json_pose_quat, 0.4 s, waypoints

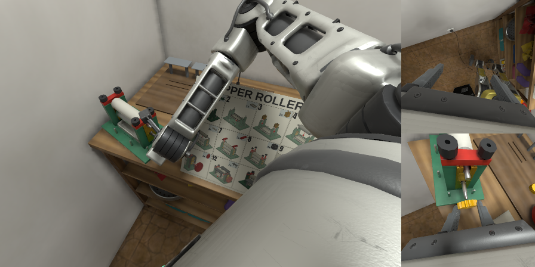R 425 -172 894, 61 -17 -77, 18 -92 34, 39. L 263 308 1149, 0 0 -100, 0 -100 0, 110. Base. Head -40 51. Camera 99 -49 1345, 48 -40 -78, -64 -77 0
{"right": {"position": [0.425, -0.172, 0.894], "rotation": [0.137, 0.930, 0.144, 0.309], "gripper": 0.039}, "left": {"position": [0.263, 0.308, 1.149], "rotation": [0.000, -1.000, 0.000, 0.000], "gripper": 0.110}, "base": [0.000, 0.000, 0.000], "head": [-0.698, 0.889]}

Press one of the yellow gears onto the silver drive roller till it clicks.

{"right": {"position": [0.428, -0.172, 0.893], "rotation": [0.136, 0.930, 0.144, 0.310], "gripper": 0.029}, "left": {"position": [0.263, 0.308, 1.148]}}
